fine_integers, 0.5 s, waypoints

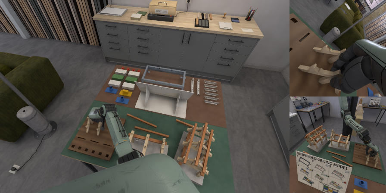R -86 663 74, 9 19 -98, -81 58 4, 9, tips 19 40 149, 31 67 151, 8 69 150, -13 48 79. Base. Head 72 50. Camera 54 73 948, 20 61 -76, 95 -31 0
-8577,66348,7446,-13503,26436,1977,894,1927,3983,14907,3120,6689,15065,817,6885,15025,-1335,4832,7942,0,0,0,12517,8694

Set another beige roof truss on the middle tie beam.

-8561,66402,8300,-13502,26439,1974,0,2133,5748,14377,2889,5902,14741,774,6176,14698,-1334,4838,7317,-17,-1,0,12488,8689
